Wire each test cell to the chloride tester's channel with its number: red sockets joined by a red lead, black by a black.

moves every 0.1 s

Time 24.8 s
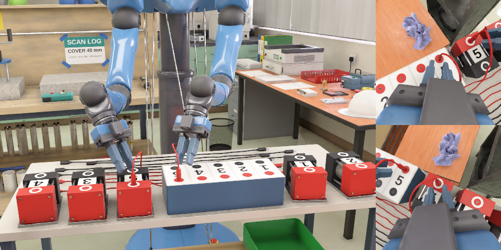C518 R454611504541580456429497429022e433586607 L493610512477580444412508547021e525581620

R482483517505492514500 L520482525510507488500
R480485516506492515500 L524484525511507487500
R478488516505492516500 L527487525512507486500
R477489516505492516500 L530489526511508486500
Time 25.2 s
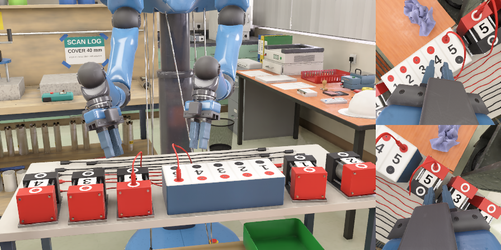C518 R445605512526591467440488421022e433584605 L504603523489591460420517558021e526580619

R476490516504492516500 L534491529510508486500
R474492516503493517500 L539493531508508485500
R474495516502493517500 L543496530505509484500
R474497515500492517500 L545499528501509484500
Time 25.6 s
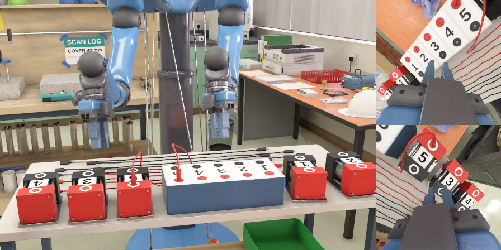C518 R433601519506596472454478414022e433584605 L522601536506594468434528570021e530584622

R473499514500493517500 L544502527500508483500
R473501513501493517500 L542504525501508482500
R474504513502493517500 L539507523503508483500
R475506512503493517500 L537509522506507483500
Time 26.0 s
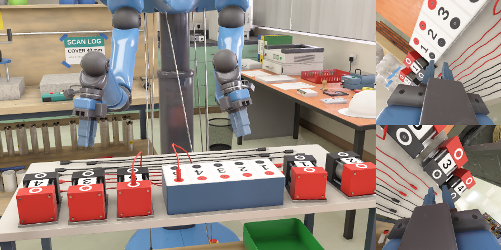C518 R421602525484595473470470409022e433587608 L540603546525591468452541577021e534592630

R476508511505493516500 L535511520508506483500
R477509511506494516500 L533513518509505484500
R478512511508495516500 L530515517510505485500
R479513510509495515500 L528515516511505486500
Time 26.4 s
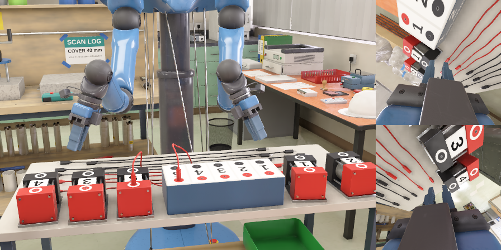C518 R411607530464591481486475404022e434590611 L554609554544587477469539587021e536597636

R480515509509494514500 L526517515512504486500
R481518509509494514500 L524519514513503487500
R482521507508494515500 L521521512514502488500
R484523506507494515500 L518522511515501489500
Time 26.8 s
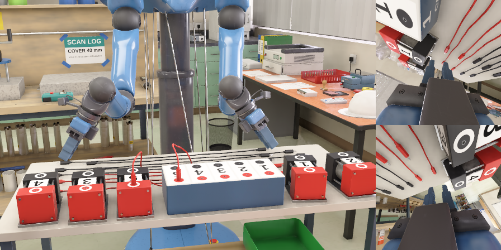C518 R403616533446583489499487401022e435593615 L564618559560580492479525594021e537599639

R486526505506493516500 L515523510515501489500
R488528503505493516500 L513524508515501490500
R491528501505493514500 L510523506514501491500
R494526500504493513500 L507521504512501492500
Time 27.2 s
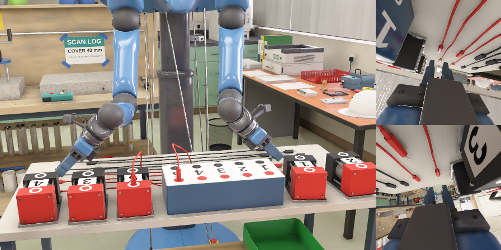C518 R398628534430570489512497401022e437597620 L570628563572569508483507598021e537598637

R496521500502495510500 L504519502509501494500
R498517500501497506500 L502516501506501496500
R499511500501499503500 L501510500503500497500
L500504500501500499500
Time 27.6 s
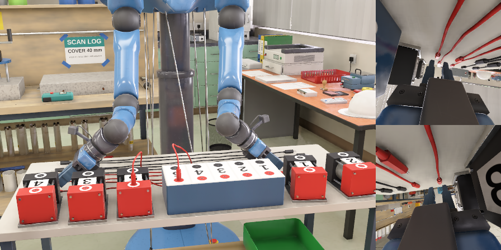C518 R397634534424564488516500401022e438598621 L571634563576564513483500599021e536596635

hold
hold
hold
R496503497500502500500 L505504499
R493507494499505500500 L510508498499500500500
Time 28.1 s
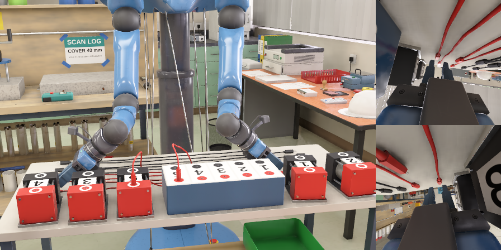C518 R397635534424564489515500401022e438597620 L572635563576564513484500599021e536596635

R493511495 L510511499
R495512498 L506513501
R497509500 L502510501
R499505500 L501505501
